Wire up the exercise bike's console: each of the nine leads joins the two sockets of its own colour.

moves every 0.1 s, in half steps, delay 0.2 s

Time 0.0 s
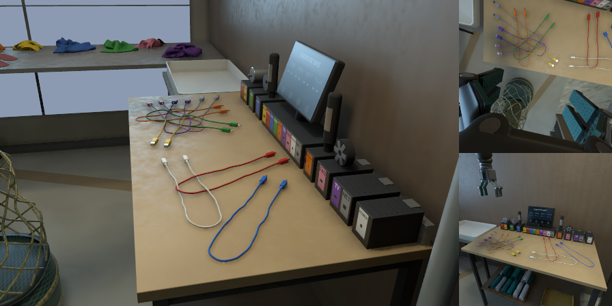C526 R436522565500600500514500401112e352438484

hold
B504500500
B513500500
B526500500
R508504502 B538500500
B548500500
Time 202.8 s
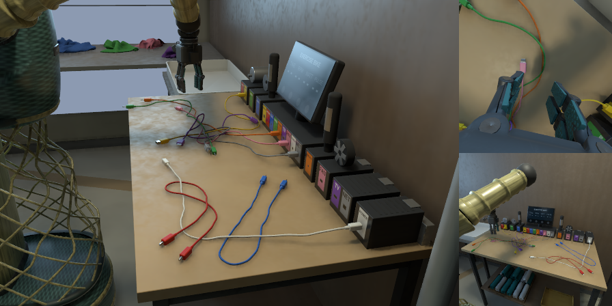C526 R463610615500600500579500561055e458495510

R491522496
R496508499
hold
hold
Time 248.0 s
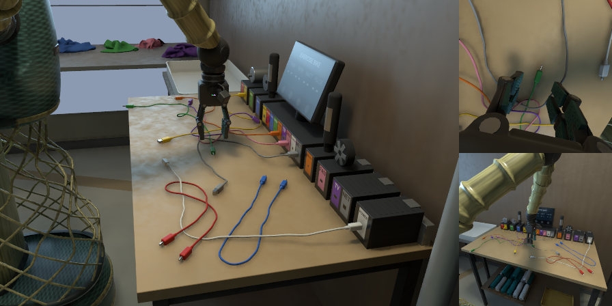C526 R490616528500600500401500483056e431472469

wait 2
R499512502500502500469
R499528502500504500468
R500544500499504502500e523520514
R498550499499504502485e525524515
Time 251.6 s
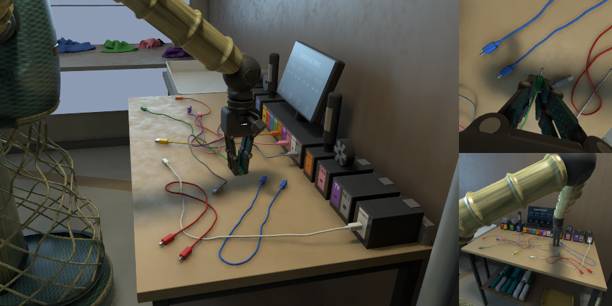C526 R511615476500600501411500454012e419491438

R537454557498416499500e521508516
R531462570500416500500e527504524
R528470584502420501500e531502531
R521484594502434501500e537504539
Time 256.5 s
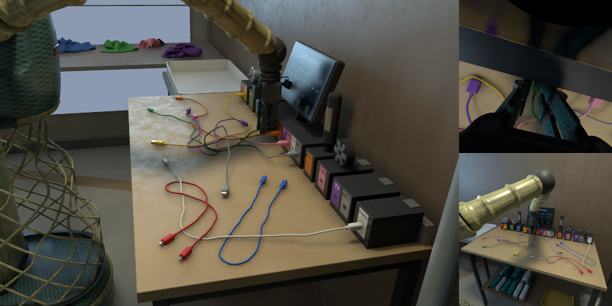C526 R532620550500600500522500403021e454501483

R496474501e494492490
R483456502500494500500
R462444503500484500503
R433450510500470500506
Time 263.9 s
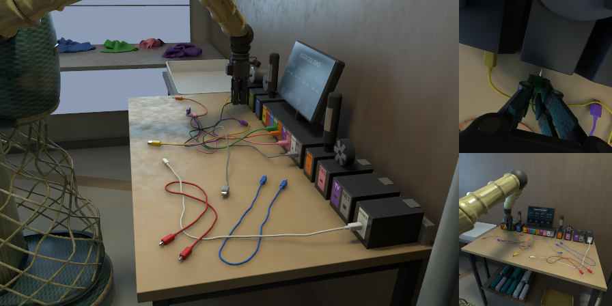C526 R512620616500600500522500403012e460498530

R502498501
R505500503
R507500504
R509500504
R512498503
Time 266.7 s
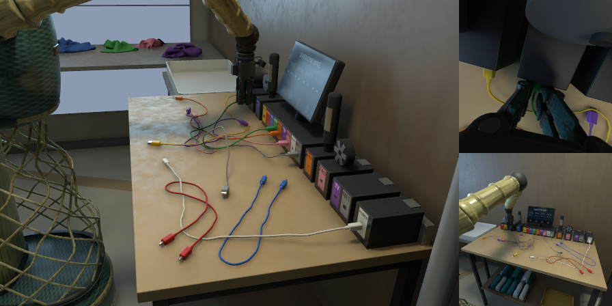C526 R516620617500600500523500403021e461501531

R498486499
R494470498
R484450490500504500500
R472442474500512500509e482450466
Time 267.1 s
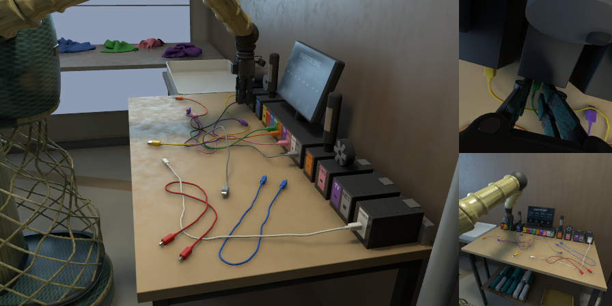C526 R516616617500600500522500403021e460499530

R458454446500522500500e477444446
R455474420500530500517e473444435
R476490401499532502500e475458428
R503500391499530502513e482478425
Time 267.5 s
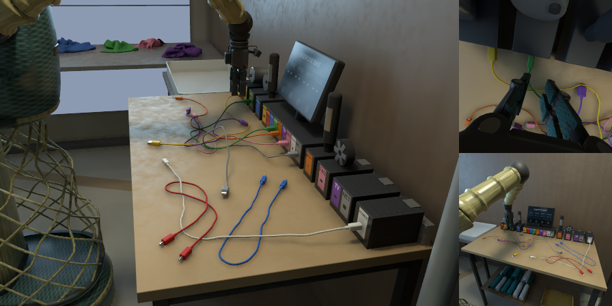C526 R508608606501600500508500400042e455486520

R521516394498526501500e491498432
R522528407498522501500e496508445
R516534438500514500500
R509532467
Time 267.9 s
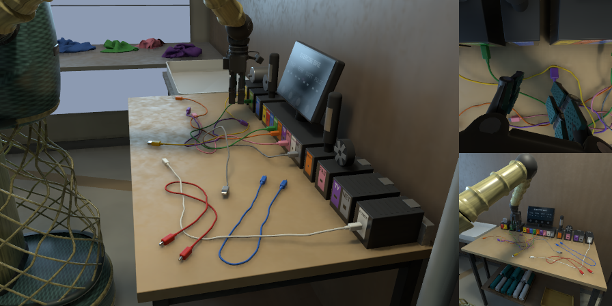C526 R510611584500600500488500401054e453484505

R504522486
R501512496
hold
hold
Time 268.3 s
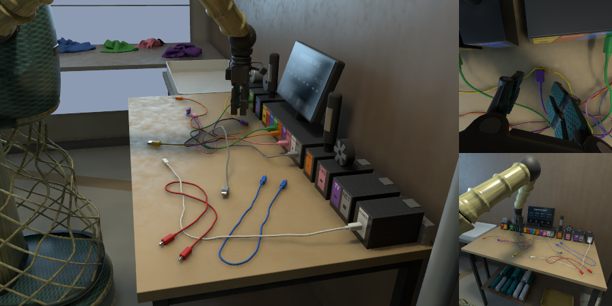C526 R512616580500600500486500401054e453487503

hold
hold
R502502499499490510476
R505506495501476521500
R507514489500460533500e529574485
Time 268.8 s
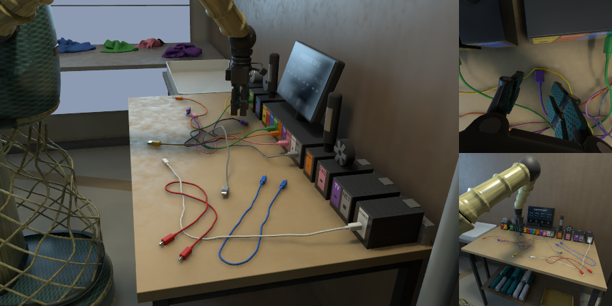C526 R512616580498600500489500401051e454488503

R507520487498452539496e533584500
R500530492499464529500
R492538498498482514500
R490530499
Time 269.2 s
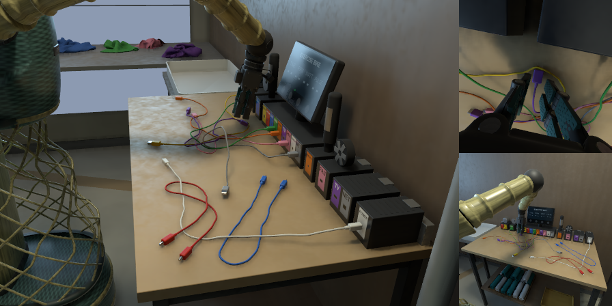C526 R513621577474596495519500402028e460503502

R492518498499498502472
R496510499
hold
hold
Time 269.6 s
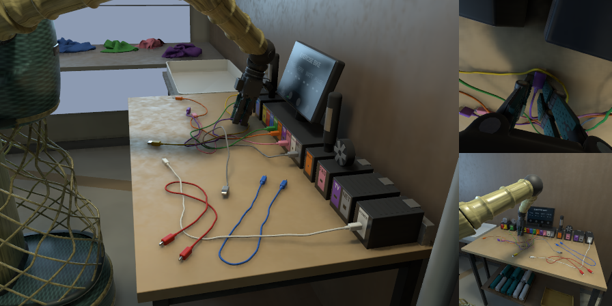C526 R512624577473596494521500402019e461506504

hold
hold
R485504496503500482500
R471498491507500465500e471440459
R468474481508500463500e462428449
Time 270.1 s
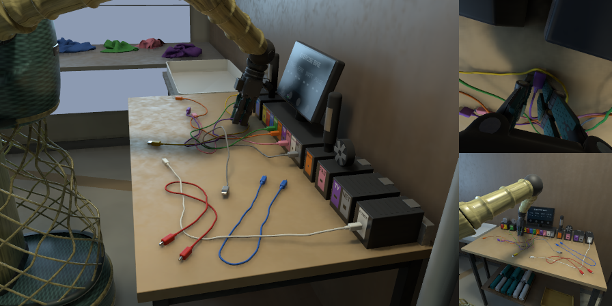C526 R511625577478597495521500402019e460503502

R478446474508500469500
R496430460505500483500
R512428445
R529446427500498500500e471486437
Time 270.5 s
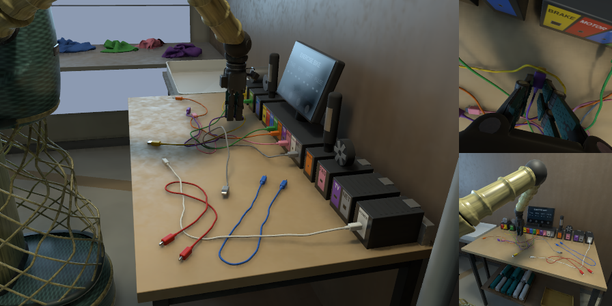C526 R506615571500600500521500402019e451488492

R537470413e478506432
R541490405e483516438
R544498404e484518444
R545502406499500498500e483518448
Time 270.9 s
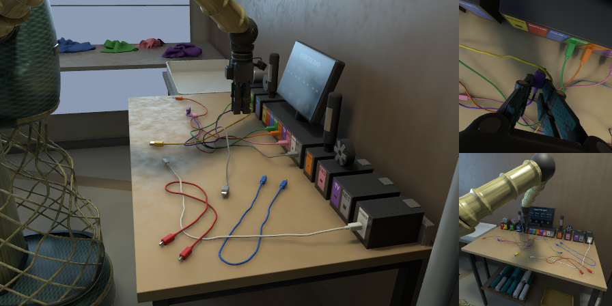C526 R513608553500600501522501402019e445487477

R546506409500498492500e483518448
R555524423504498476500e482516452
R558546443506500462500e487518462
R543554470504502470500e500518485
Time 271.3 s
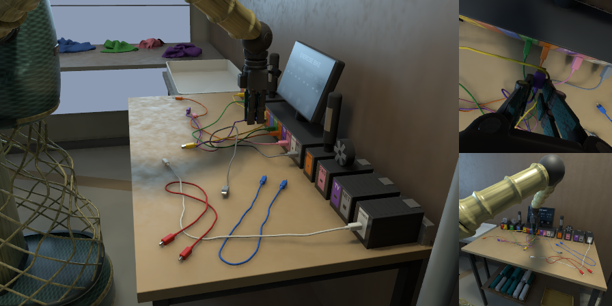C526 R524610534507600502523501403019e442492466

R525550492e513520505
R514532504e513514512
R505514503501500498500e508506508
R501502502
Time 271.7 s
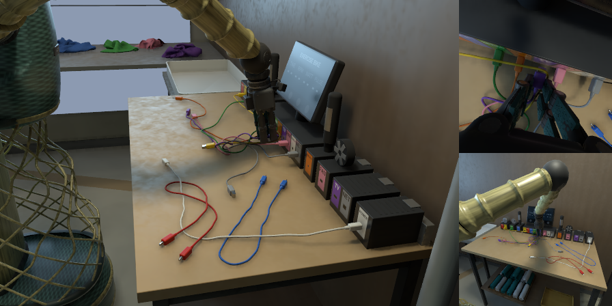C526 R531620530520598504523499403019e443496465

hold
hold
hold
hold
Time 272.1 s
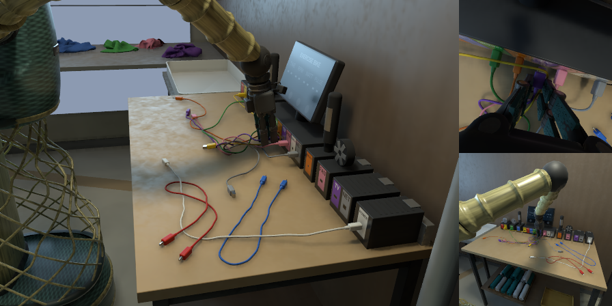C526 R531621530521598504523500403019e443496465

hold
hold
hold
R488496499498498506500
R474492497497492512500
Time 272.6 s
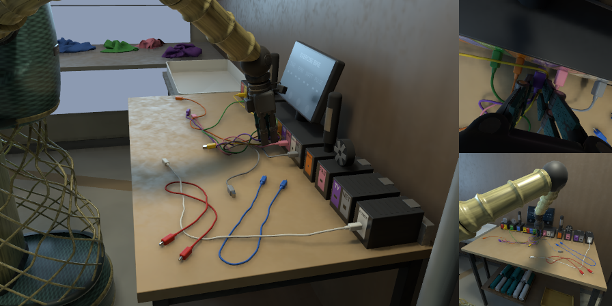C526 R531621531521598504523500403019e444496465

R457484497494484521500
R444480500490474532500
R438480509480458544500e520508528
R439482521472444553500e538510561
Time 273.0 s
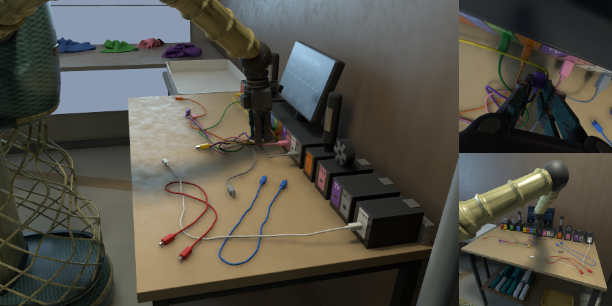C526 R522618530506600502534500406019e443496464

R442482531461430556500e553502607
R447482538453422554500e557494639
R456482534452430543500e546490640
R463482523457444530500
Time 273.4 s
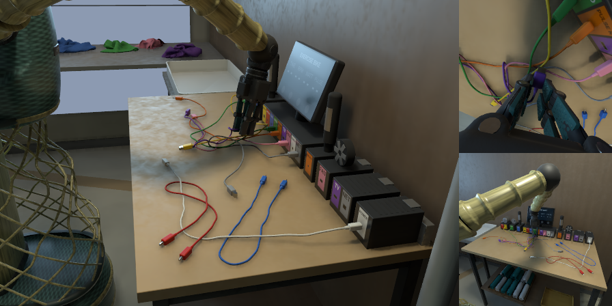C526 R511614535475592470575499434019e452496483

R473476499470462519500
R484470481483476510500
R490474477493488504500
R494478482496494501500
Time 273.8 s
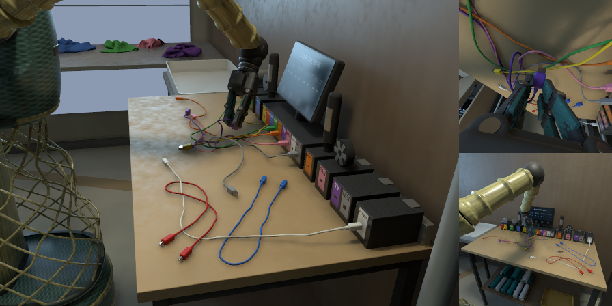C526 R505609535475578442592500460019e455492498

R496488491
hold
hold
hold
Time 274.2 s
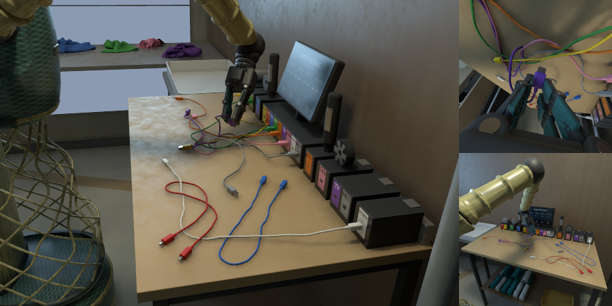C526 R504606533476577440593500462019e453489498

R506498500509510498500e496508474
R513498497519522492500
R523502491529536485500
R527502491537548477500
R532500490539554471500e466510398
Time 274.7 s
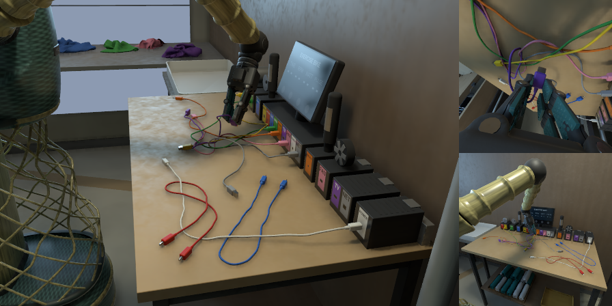C526 R506606533473582450588500452019e452491489

R534500490536554466500e462510399
R537502491532552463500e459504411
R541504494529552458500e458500423
R550512497524552455500e464500439
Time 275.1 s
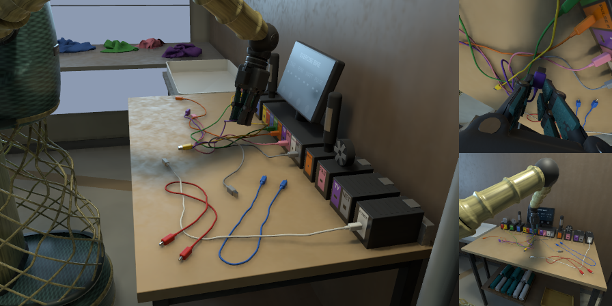C526 R513607530481597484563500422019e444492470

R558520499523548452500
R557536502516538461500
R548548506509526471500
R533548507505512483500
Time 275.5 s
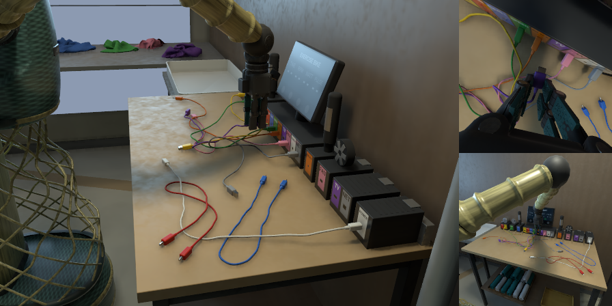C526 R524610530510599503531500405019e440493462

R519542505502504492500e517520513
R507526504e513516507
R501514502e505508503
Re502502501
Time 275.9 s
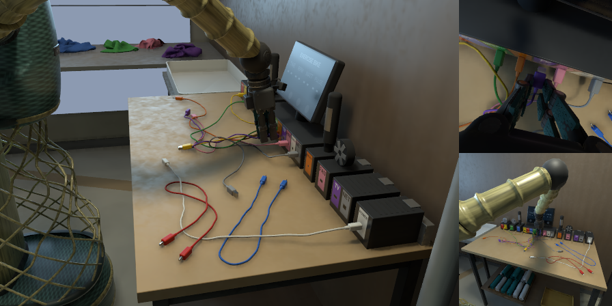C526 R531620530520598505522500403019e443496465

hold
R500498500
hold
hold
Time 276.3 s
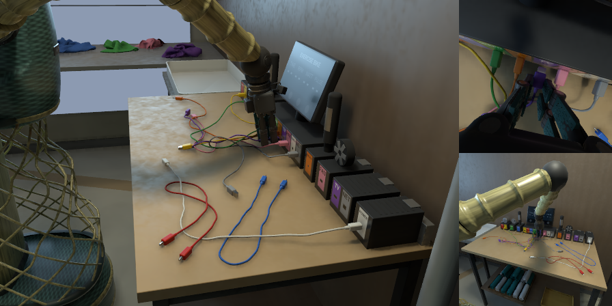C526 R531621531520598505523500403019e443496465

hold
R501494502498500506500
R503492503497500512500
R506494502
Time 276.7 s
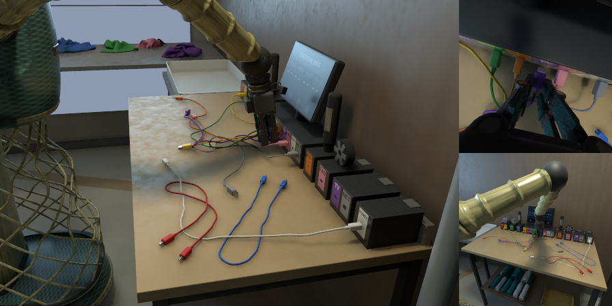C526 R531621531519598505523500403019e444496465

R508498502
R512500503
R513500505
R519500507
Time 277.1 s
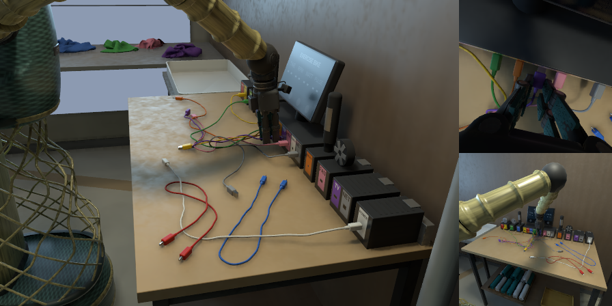C526 R532620531515599504523500403019e445498467

R523500506
R519500505
R516500502
R504498499
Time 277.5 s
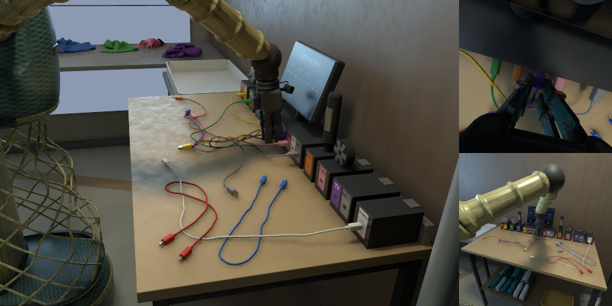C526 R534620531514599504523500403019e447499469

R496498499e496500493
R496498499
R496498499
hold
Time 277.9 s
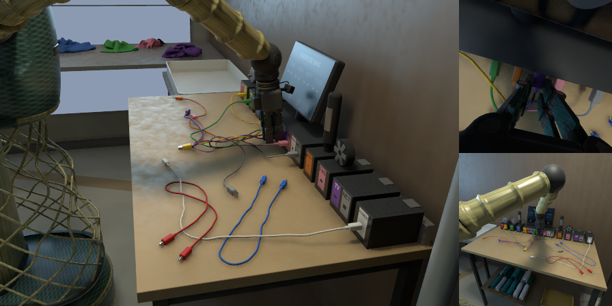C526 R534620531516599504523500403019e446498468

hold
R496498501499500502510
R496498501499500502509
hold
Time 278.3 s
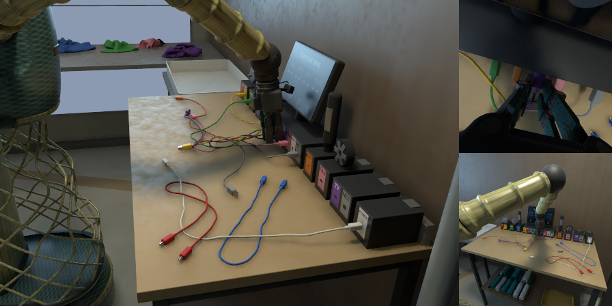C526 R534620531515599504523500403024e446499468

hold
R498490499499500504500
R496474499497500510500
R482456497496500515500
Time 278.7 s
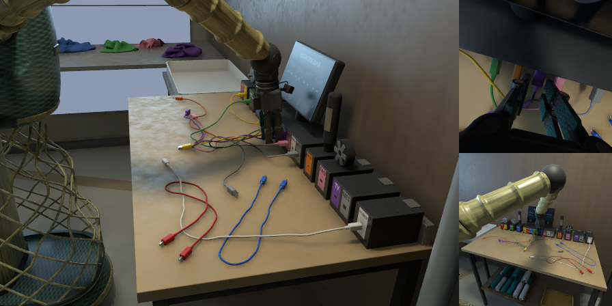C526 R534619531514599503523500403028e446498467

R456446495494500521503
R426450491495500517507e472468474
R398466488497500510500e454464453
R380484485499500504507e446462447
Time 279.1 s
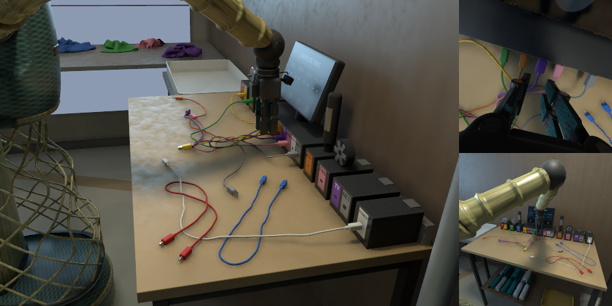C526 R525609530502600501523500403035e442493465

R374496490e445464449
R373500496499500502506e448468453
R372502498e449472458
R374506498499500502506e454478463
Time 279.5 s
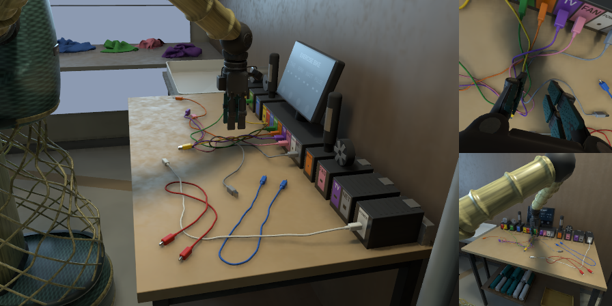C526 R499608528500600500523500403049e430485454

R381514498e461484467
R403526500e477494477
R436538500e496504493
R467536500e506510500
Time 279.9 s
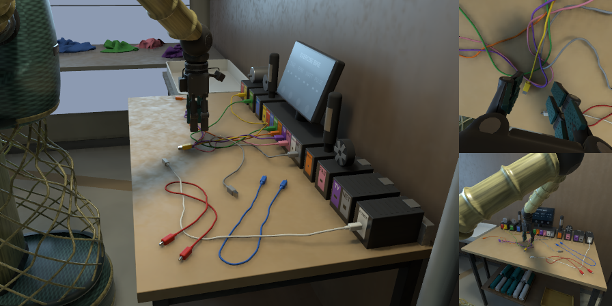C526 R474610528500600500523500403055e422481448

R487522501e506508502
R496508501500500500500e504504501
hold
hold
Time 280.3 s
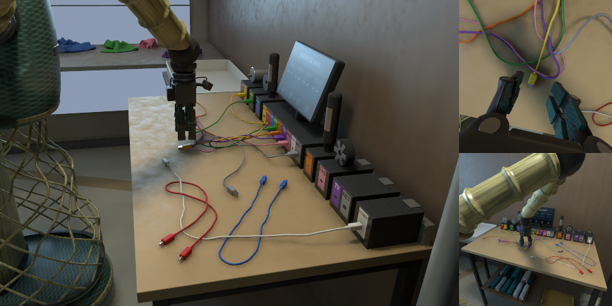C526 R470616528500600500523500403055e423482448

hold
R490510506500504500471
R481522510500508500470
R481538510500508500500
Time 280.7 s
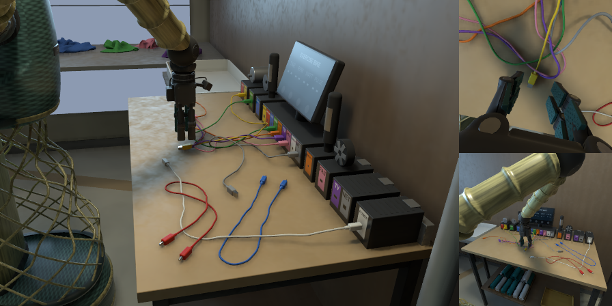C526 R469617528500600500522500402055e423482448

R488546507500506500481e525518515
R495540503e522520512
R499526502e513512505
Re505506503
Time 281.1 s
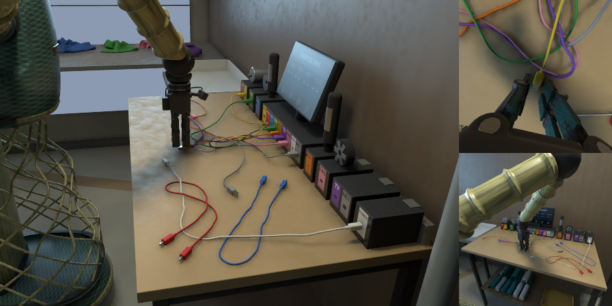C526 R466625529500600500517500402024e428485451

R498502501
R498500499500500500476
R500500500
hold
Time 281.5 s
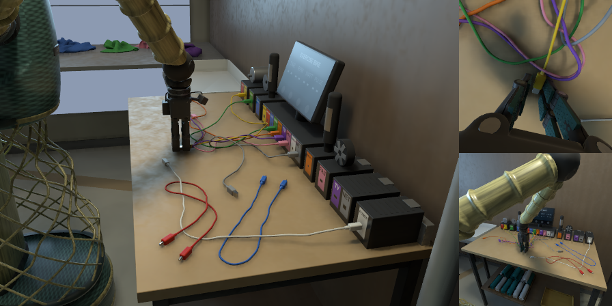C526 R466627529500600500517500402015e429486452

hold
hold
hold
R488494499500502500500
R471490499500504500500
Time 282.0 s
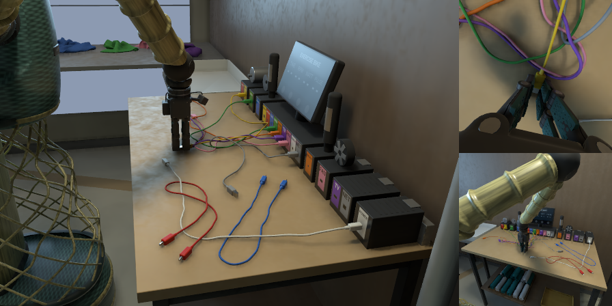C526 R466627529500600500517500402015e429486452

R451492504498514499500e489486495
R436496508498524499500e490486497
R430498515500528500500e493486502
R430500521500530500500e500488508
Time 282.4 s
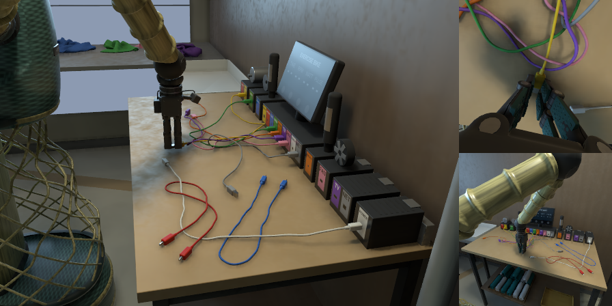C526 R457625530500600500507500400015e427483451

R436502525500528500500
R444504525500526500500
R464504518499516502500
R483506508501508502511
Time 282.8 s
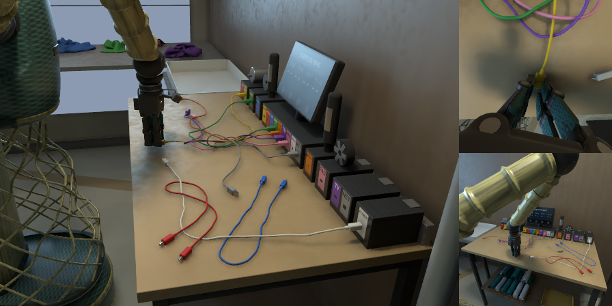C526 R442626535500600499485499401015e428481454

R495504503
hold
hold
hold
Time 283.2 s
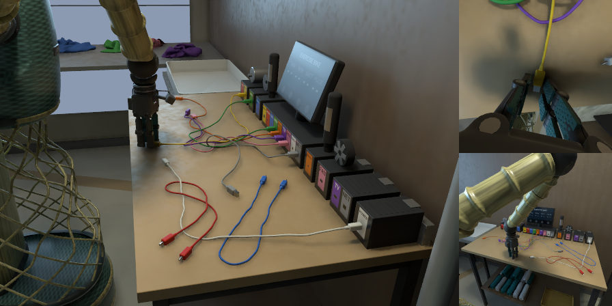C526 R441627536500600500483500402026e428481455

R500500500
hold
hold
hold
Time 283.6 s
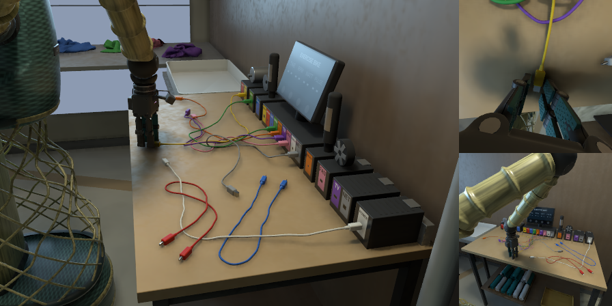C526 R441627536500600500483500402026e428482455

R499482502
R500462500
R507442496499496498500e460470477
R518434486498490499504e451474467
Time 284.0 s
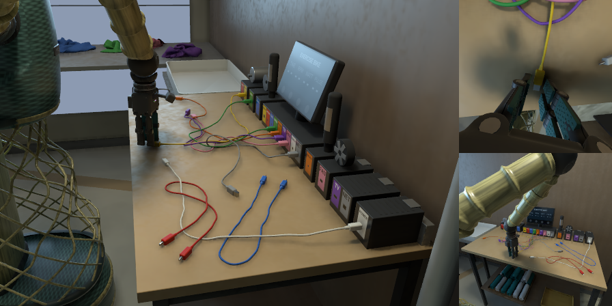C526 R441623536500600500483500402026e426479454

R546452466500476500500e453492457
R576476447499462502507e463514451
R596490434499452502500e473530452
R603494430500448500504e479536453
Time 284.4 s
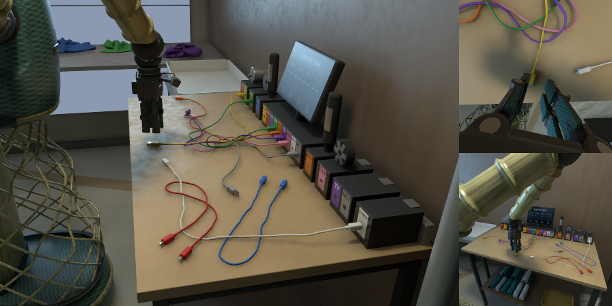C526 R451613529500600500500500400035e416477445

R603492428500446500500e486538459
R604492426498446499504e492538467
R606494426498446499500e498536475
R606496426498446499504e505536483
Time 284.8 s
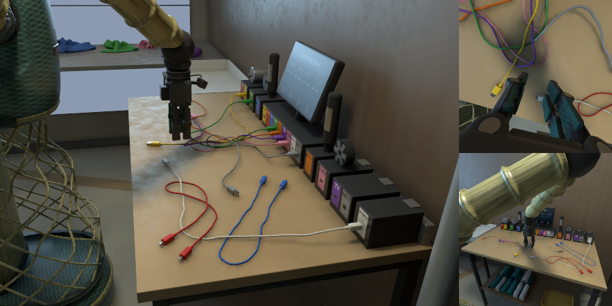C526 R473611513499600501539501408044e412486435

R605494428499446498500e507534487
R605492428499446498504e514534493
R605492428498446499500e521532499
R605496428500446500503e526532505
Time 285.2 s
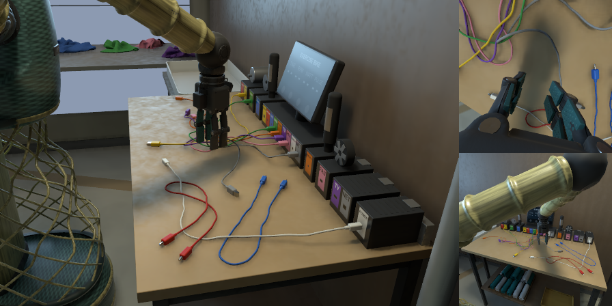C526 R496610497500600500572500430052e414494432

R601502431501448498500e530534510
R593510435499454498500e533534515
R570524454499470498500
R544536474499484498500
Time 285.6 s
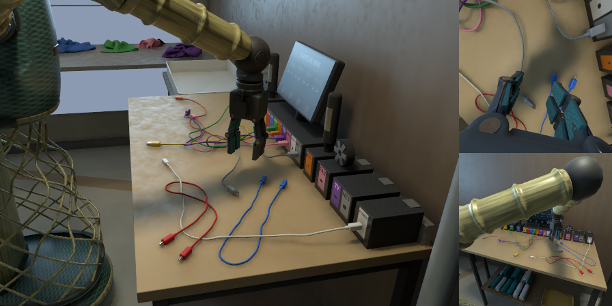C526 R517610481499600501592501462055e420501434

R520530489
R507514498
hold
hold
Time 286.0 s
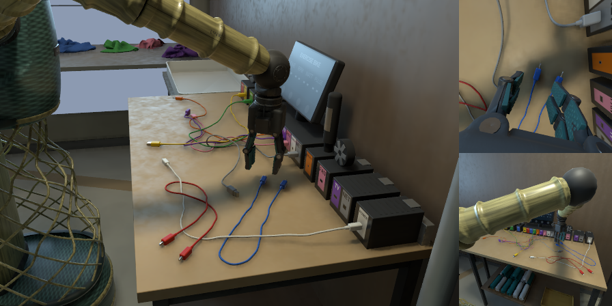C526 R524616477500600500595500469055e425505436

hold
hold
R498512501500500500470
R497528503500498500469
